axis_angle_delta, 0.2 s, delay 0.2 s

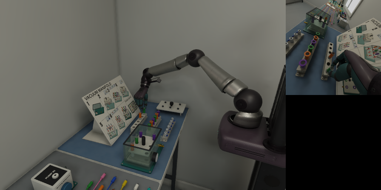R 640 -62 83, -14 2 -99, 15 99 0, 5, tips 15 32 125, 16 60 126, 6 44 75, -10 40 66, -22 39 60. Base. Camera 112 912 643, 44 -81 -39, -88 -48 -1

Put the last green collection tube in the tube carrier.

position: 0.0 0.1 1.7; gripper: 0.0; thumb: 0.2 1.2 -0.4; index: 0.2 -1.3 -0.4; middle: 0.0 0.0 -0.3; ring: 0.0 0.0 -0.3; little: 0.1 0.0 -0.2
base: 0.0 0.0 0.0
